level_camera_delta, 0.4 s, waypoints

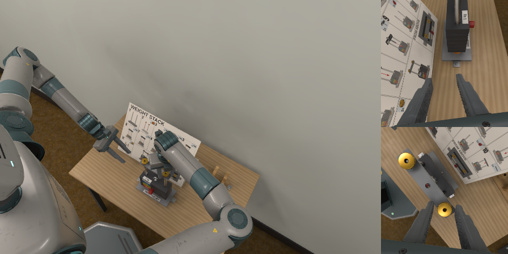R -12 1032 451, 0 100 0, 97 0 25, 42. L -223 1185 606, 57 79 -22, -36 0 -93, 48. Base. Camera 2047, 8 83 56, 100 -9 0

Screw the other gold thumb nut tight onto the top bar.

R500500500500393500500 L500500500 B500500500
